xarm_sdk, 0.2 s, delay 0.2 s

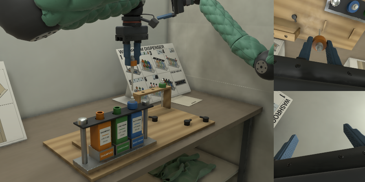R 936 -290 467, 60 76 -25, -18 44 88, 110. L 704 98 276, 0 0 -100, 0 100 0, 32. Base. Camera 7 753 444, 69 -67 -28, -70 -72 0
right.set_servo_cartesian([936.5, -289.9, 467.1, 106.0, 23.3, 147.9])
right.set_gripper_position(850)
left.set_servo_cartesian([703.5, 98.2, 276.2, -179.9, -0.1, -179.7])
left.set_gripper_position(248)
base.move(0.0, 0.0, 0.0)

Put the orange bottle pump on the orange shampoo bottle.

right.set_servo_cartesian([936.7, -289.2, 467.0, 106.0, 23.3, 147.9])
left.set_servo_cartesian([671.1, 176.0, 286.5, -179.9, -0.2, -139.9])
left.set_gripper_position(1)
